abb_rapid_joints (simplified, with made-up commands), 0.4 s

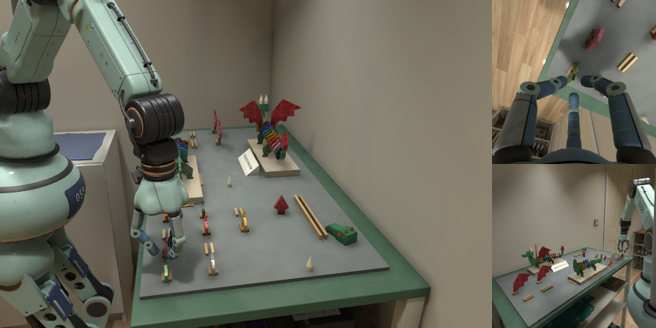R joints 47 40 91 5 46 -55, 371 -407 81, 0 0 -100, 100 8 0, 26, tips 0 -21 147, 18 10 147, -18 10 147. Torso joints 310. Base. Camera 449 -1036 514, 11 91 -39, 99 -11 1
MoveAbsJ [47.0,39.6,91.1,5.2,45.5,-55.4], v10, fine, tool0;
g_MoveTo 25.6;
Set_thumb [0.0,-20.6,147.0];
Set_index [18.2,10.3,147.0];
Set_middle [-18.3,10.2,146.9];
Set_torso [310.5];
Set_base [0.0,0.0,0.0];

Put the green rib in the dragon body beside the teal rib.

MoveAbsJ [46.8,42.1,91.0,5.5,43.7,-55.5], v60, fine, tool0;
g_MoveTo 25.8;
Set_index [18.3,10.2,146.9];
Set_middle [-18.1,11.0,146.9];
